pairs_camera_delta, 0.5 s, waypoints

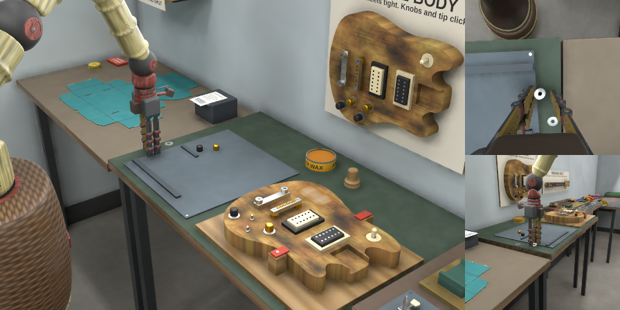R -260 -28 1849, 0 87 50, -57 -41 71, 36. Base. Camera 1695, -2 -88 -47

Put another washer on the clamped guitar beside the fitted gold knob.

position x=-2 y=-1 z=+3 rotation rx=+0.1 ry=-0.1 rz=+0.2 grip=-1 | base forward=+0 left=+0 turn_left=+0.0
